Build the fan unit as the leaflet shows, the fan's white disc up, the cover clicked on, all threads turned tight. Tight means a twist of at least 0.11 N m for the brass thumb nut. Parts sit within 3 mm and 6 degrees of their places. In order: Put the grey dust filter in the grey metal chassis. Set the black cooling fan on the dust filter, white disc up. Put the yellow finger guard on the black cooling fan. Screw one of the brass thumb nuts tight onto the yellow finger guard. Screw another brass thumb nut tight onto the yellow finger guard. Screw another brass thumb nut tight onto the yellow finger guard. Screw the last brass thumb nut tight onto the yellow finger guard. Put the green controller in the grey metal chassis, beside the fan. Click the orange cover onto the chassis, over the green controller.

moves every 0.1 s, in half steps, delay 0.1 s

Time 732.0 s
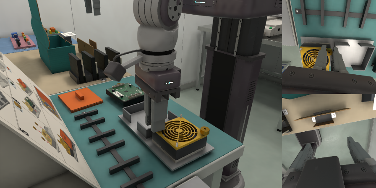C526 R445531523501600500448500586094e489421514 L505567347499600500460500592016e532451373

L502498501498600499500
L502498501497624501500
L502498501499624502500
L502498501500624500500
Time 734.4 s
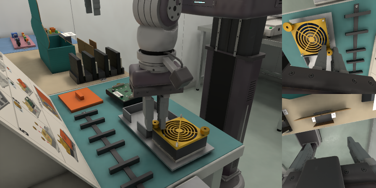C526 R445531523501600500448500586094e489421514 L505567347499600500400499503016e532451374

L502496501497582501510
L502496501499548502500
L502498501500518500500
hold
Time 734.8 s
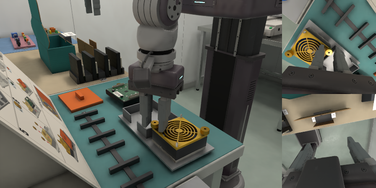C526 R445531523501600500448500586094e489421514 L505567347499600500414499551026e532451374

hold
hold
L502498501500450500500
L502498501500400500500
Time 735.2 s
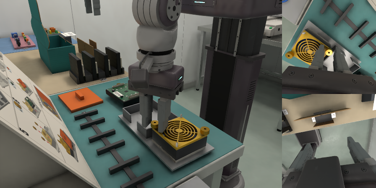C526 R445531523501600500448500586094e489421514 L505567347499600500412500548026e532451374

L502498501500376500500
L502498501502376501500
L502498501502374501500
L503498499500376500500
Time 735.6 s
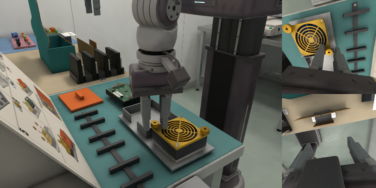C526 R445531523501600500448500586094e489421514 L505567347499600500407499464026e532451374

L503498499500376500500
L502498501500376500500
L502498501502374501500
L502498501502374501500
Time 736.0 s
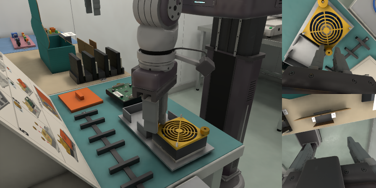C526 R445531523501600500448500586094e489421514 L505567347499600500470499405026e532451374

L502498501502374501500
L502500501503376499500
L502500501503376499500
L502498501500376500500
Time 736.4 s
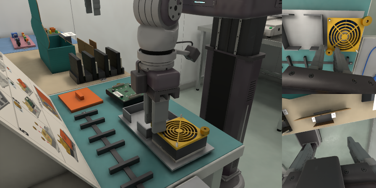C526 R445531523501600500448500586094e489421514 L505567347499600500556501417026e532451373

L502496501500376500500
L502498501500376500500
L502500501502374501500
L502498501502374501500
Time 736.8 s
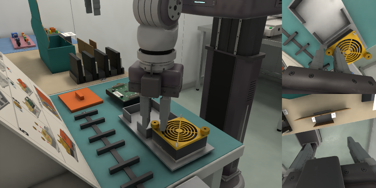C526 R445531523501600500448500586094e489421514 L505567347499600500600501492026e532451374

L503498499502376501500
L503498499500376500500
L502498501500374500500
L502498501500376500500
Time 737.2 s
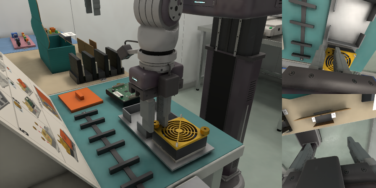C526 R445531523501600500448500586094e489421514 L505567347499600500569501573026e532451373

L502498501502376501500
L502500501502378501500
L502498501500394500500
L502498501500418500484
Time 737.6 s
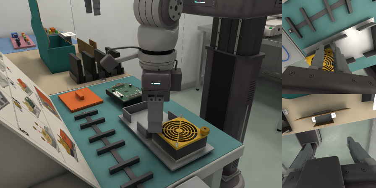C526 R445531523501600500448500586094e489421514 L505567347499600500488500599026e532451373

L502498501500454500500
L502500501500482500500
hold
hold
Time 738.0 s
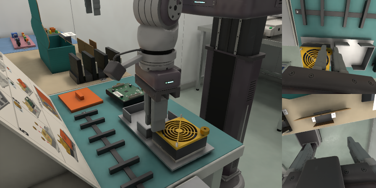C526 R445531523501600500448500586094e489421514 L505567347499600499460500591017e532451374

L502500501500500500492
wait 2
L502500501500550500500
L502500501500600500500
L502500501498624499500
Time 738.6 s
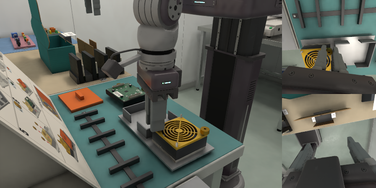C526 R445531523501600500448500586094e489421514 L505567347499600500492500600017e532451373

L502500501498626499500
L502500501500624500500
L502498501500624500500
L502498501499626502500
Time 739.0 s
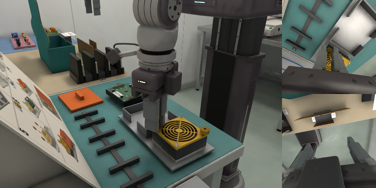C526 R445531523501600500448500586094e489421514 L505567347499600500573501568017e532451373

L502498501499626502500
L502498501497624501500
L502498501497624501500
L502498501498624499500
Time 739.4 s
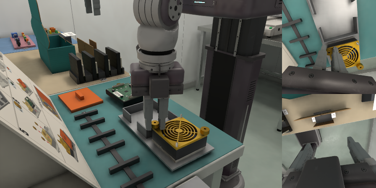C526 R445531523501600500448500586094e489421514 L505567347498600500599501486017e532451374

L504498502500626500500
L504498502500626500500
L504498502498624499500
L504498502498624499500
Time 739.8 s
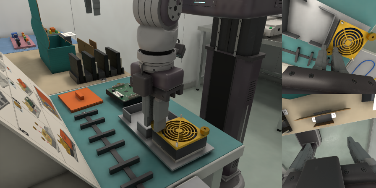C526 R445531523501600500448500586094e489421514 L505567347499600500550501414017e532451374

L504498502498626499500
L504498502500626500500
L504498502498626499500
L504498502497624501500
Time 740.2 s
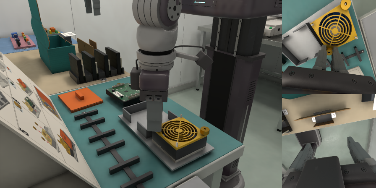C526 R445531523501600500448500586094e489421514 L505567347499600500463500407017e532451374

L504498502499624502500
L504498502500624500500
L504498502498626499500
L502498501498626499500
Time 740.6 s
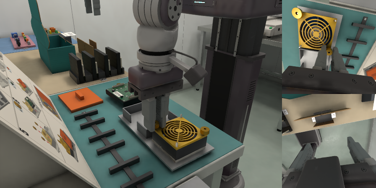C526 R445531523501600500448500586094e489421514 L505567347499600500405499470017e532451374

L502498501497622501500
L502498501497604501500
L502498501500582500510
L502498501500548500509
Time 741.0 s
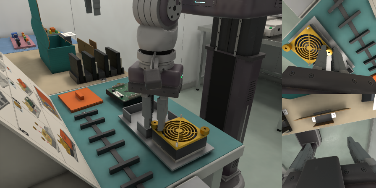C526 R445531523501600500448500586094e489421514 L505567347499600500410499544026e532451374

hold
hold
hold
hold
L503498499500450500500
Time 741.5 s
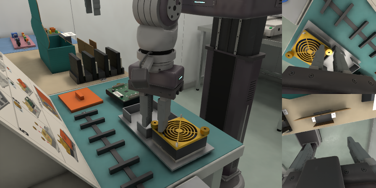C526 R445531523501600500448500586094e489421514 L505567347499600499414499550026e532451374

L503498499500400500500
L502498501502378501500
L502498501502376501500
L502498501500376500500
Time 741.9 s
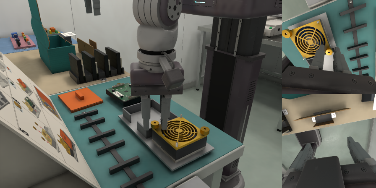C526 R445531523501600500448500586094e489421514 L505567347499600500403499475026e532451374

L502500501500374500500
L502500501502374501500
L504498502502376501500
L502498501503376499500
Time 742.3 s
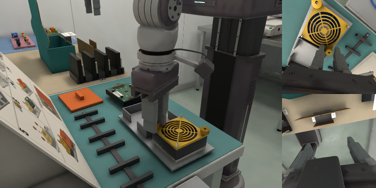C526 R445531523501600500448500586094e489421514 L505567347499600500459499409026e532451374

L502498501503376499500
L502498501500374500500
L502498501500374500500
L502498501502376501500
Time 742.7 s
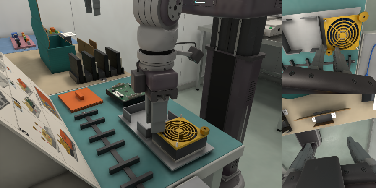C526 R445531523501600500448500586094e489421514 L505567347499600500546500411026e532451374

L502498501502376501500
L503498499500376500500
L502498501500376500500
L502500501502374501500
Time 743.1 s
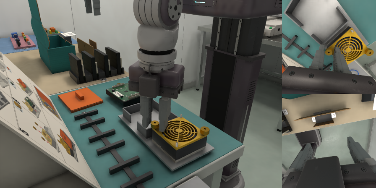C526 R445531523501600500448500586094e489421514 L505567347499600500598501480026e532451374

L502500501502374501500
L502498501502374501500
L502498501500376500500
L500498500500376500500
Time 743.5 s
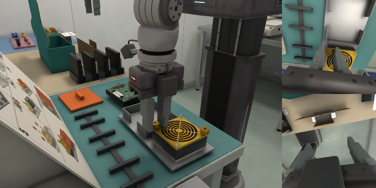C526 R445531523501600500448500586094e489421514 L505567347499600500576501565026e532451374

L502498501502380501500
L502498501502398501500
L503498499500422500474
L503498499500456500500
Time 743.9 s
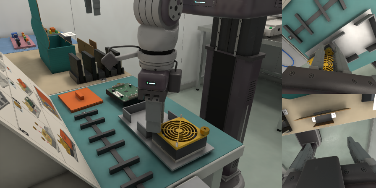C526 R445531523501600500448500586094e489421514 L505567347499600500513500599017e532451373

L502498501500484500500
hold
hold
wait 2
L502498501500544500500
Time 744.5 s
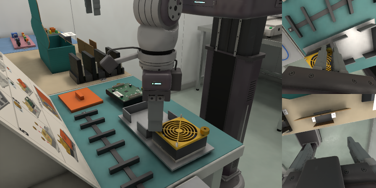C526 R445531523501600500448500586094e489421514 L505567347499600500506500600016e532451373

L502498501500586500500
L502498501500606500500
L502498501497608501500
L502498501497610501500
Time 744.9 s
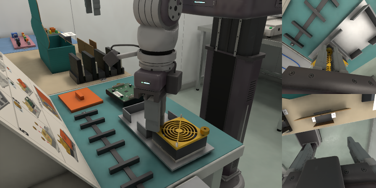C526 R445531523501600500448500586094e489421514 L505567347499600500560501580016e532451373

L502498501498610499500
L502498501500610500500
L502498501500610500500
L504498502500608500500
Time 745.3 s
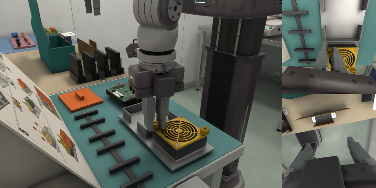C526 R445531523501600500448500586094e489421514 L505567347499600500599501514016e532451373

L504498502499608502500
L504498502499608502500
L504498502498608499500
L504498502498610499500
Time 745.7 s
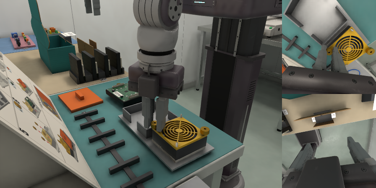C526 R445531523501600500448500586094e489421514 L505567347499600500580501440016e532451373

L504498502498610499500
L504498502500610500500
L504498502500608500500
L504498502498608499500
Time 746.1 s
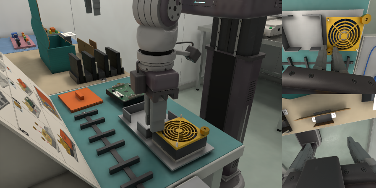C526 R445531523501600500448500586094e489421514 L504567347499600500514500401016e532451373

L504498502497608501500
L504498502499610502500
L504498502500610500500
L504498502498612499500
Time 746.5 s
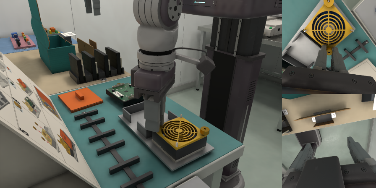C526 R445531523501600500448500586094e489421514 L505567347498600500441499419016e532451374

L502498501498604499500
L502498501498566499500
L504498502500528500500
hold
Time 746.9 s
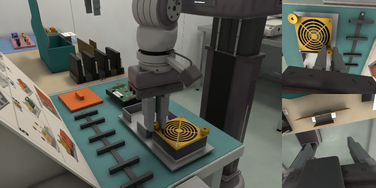C526 R445531523501600500448500586094e489421514 L505567347499600499406499465017e532451374

hold
L504498502500500500517
hold
hold
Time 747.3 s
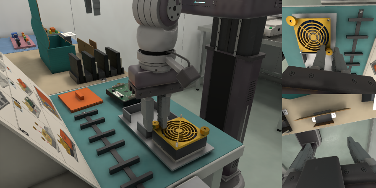C526 R445531523501600500448500586094e489421514 L505567347499600500406499466033e532451374

L500498500
hold
hold
L502494501
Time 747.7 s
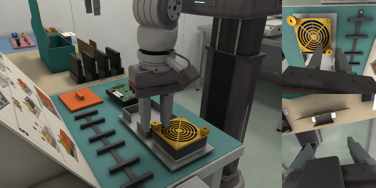C526 R445531523501600500448500586094e489421514 L505567347499600500406499466033e532451374

L502476505500496500500
L502458516500488500500
L497458545500462500500
L496474577500436500500
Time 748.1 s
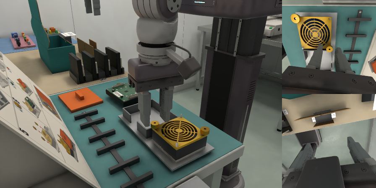C526 R445531522501600500448500586094e489421514 L505562349499600499408499460033e533445377

L494492601500420500500
L495504609503412499500
L493510613503408499500
L493512613502408501500
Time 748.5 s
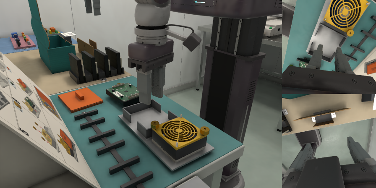C526 R445531523501600500448500586094e489421514 L503561370500600499445499416033e529441389

L494512611502408501500
L495510614502408501500
Re500502500 L493510613503408499500e468498567
L494510611503408499500
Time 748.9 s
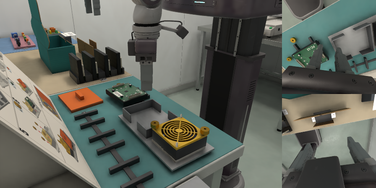C526 R445531523501600500448500586094e489421513 L501563393499600499508499400033e523440403

L494512607502410501500
L494514601502418501500
L499522572502442501500
L500528539502468501500
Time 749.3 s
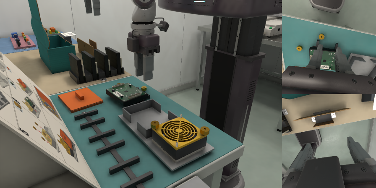C526 R445531523501600500448500586094e489421513 L500566414500600500563500422033e518442417

L500520515502486501500
hold
L502500501
hold
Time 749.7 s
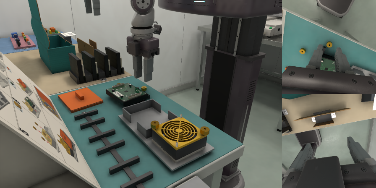C526 R445531523501600500448500586094e489421513 L500569417500600500570500429033e517444418

hold
hold
L503518499
L504538500
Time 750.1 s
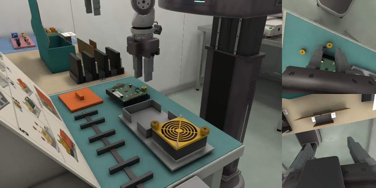C526 R445531523501600500448500586094e489421513 L500570417500600500570500429033e516445418

L504546500
L504538500
L504524500500502500500
L503510499500502500477
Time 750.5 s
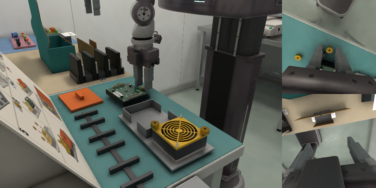C526 R445531523501600500448500586094e489421513 L500579417500600500570500429033e513453418

L501502498
L503500499
hold
hold
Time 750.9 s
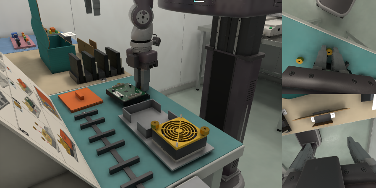C526 R444532524501600500448501586094e489421513 L499579419500600500569500428017e513453418

L511500490500496500492
hold
hold
hold
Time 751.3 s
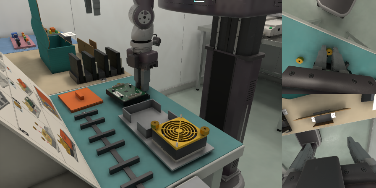C526 R445531523501600500448501586094e489421513 L499579419499600501569501428017e514454418

L514478484498494499500
L515456476498484499500
L519444447498458499500
L520450421498432499500
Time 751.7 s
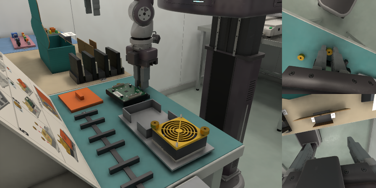C526 R444532523501600500448501586094e489421513 L500574416500600500575501433017e516447415

L518466407500412500500
L518476401500402500500
L517482398498396499500
L519482394498394499500
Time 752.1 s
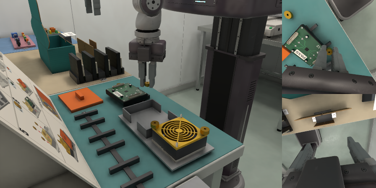C526 R445531523501600500448500586094e489422513 L503568397499600501600501490017e521442400

L522482392498394499500
L522482392500394500500
L520482391498394499500
L520482393498394499500
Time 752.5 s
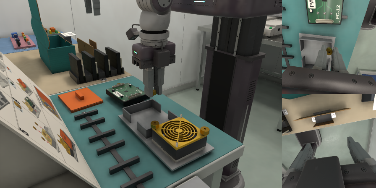C526 R445531523501600500448500586094e489421514 L507564375499600501579501561017e528441386

L520482393498394499500
L520482393498394499500
L520482393498394499500
L520482393500394500500
